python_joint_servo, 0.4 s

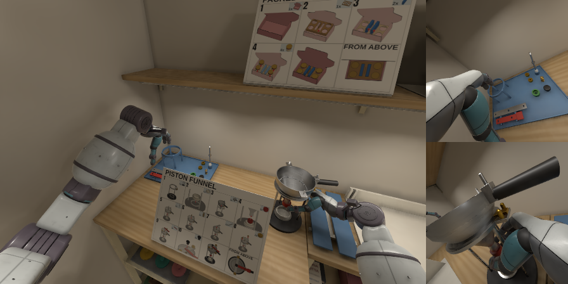R joints 18 25 9 96 81 -68 12, 647 -268 95, -4 88 -47, 100 4 0, 37, tips 22 31 153, 30 89 154, 5 86 154. L joints 52 36 -21 97 33 -89 18, 780 331 227, 0 7 -100, -100 3 1, 119, tips 22 30 142, 30 -146 143, 5 -146 144. Torso joints 553. Base. Camera 138 9 696, 85 9 -52, 10 -99 0
right.servo_j([0.319, 0.441, 0.153, 1.674, 1.420, -1.195, 0.214])
right.gripper.move(0.037)
right.move_thumb(0.022, 0.031, 0.153)
right.move_index(0.030, 0.089, 0.154)
right.move_middle(0.005, 0.086, 0.154)
left.servo_j([0.913, 0.628, -0.372, 1.694, 0.584, -1.555, 0.310])
left.gripper.move(0.119)
left.move_thumb(0.022, 0.030, 0.142)
left.move_index(0.030, -0.146, 0.143)
left.move_middle(0.005, -0.146, 0.144)
torso.move(0.553)
base.move(0.000, 0.000, 0.000)

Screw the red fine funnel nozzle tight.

right.servo_j([0.179, 0.347, 0.198, 1.885, 1.087, -0.971, 0.528])
right.gripper.move(0.039)
right.move_thumb(0.022, 0.029, 0.153)
right.move_index(0.030, 0.088, 0.154)
right.move_middle(0.005, 0.088, 0.154)
left.servo_j([0.913, 0.629, -0.371, 1.695, 0.585, -1.555, 0.310])
left.move_thumb(0.021, 0.030, 0.141)
base.move(0.000, 0.000, 0.001)
